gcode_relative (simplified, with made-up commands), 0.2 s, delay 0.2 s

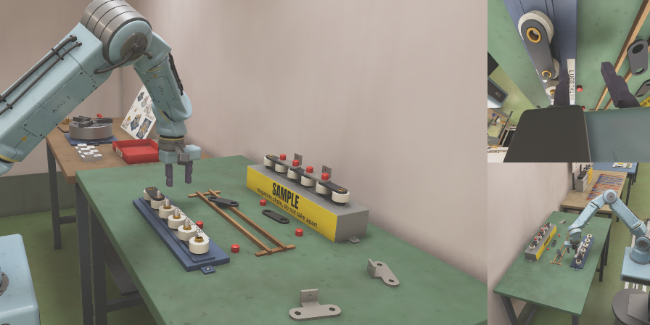R 535 173 82, 0 0 -100, 99 15 0, 44. Base. Camera 132 -848 454, 50 82 -28, 86 -50 5

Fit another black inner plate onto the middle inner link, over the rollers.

G91 G1 X40.6 Y-11.0 Z-7.7 A-0.1 B-0.3 C7.3 S39.9
